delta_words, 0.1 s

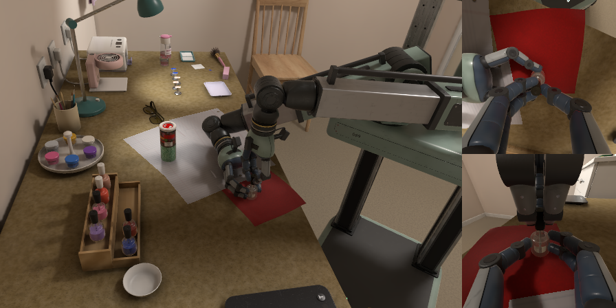R 108 634 720, 46 23 -86, -88 -3 -48, 23, tips 0 -19 145, 12 22 147, -12 21 146. L 111 584 711, -1 100 1, 47 1 -88, 1, tips 0 9 144, 12 -9 146, -12 -9 146. Camera 656, 5 58 81, 100 -8 0

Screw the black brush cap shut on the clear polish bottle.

R down 1 tipaway 0 close 15t500526488i500479492m500481493 L left 1 down 2 tipnear 1 cw 15 close 1t500473483i500524487m500523488
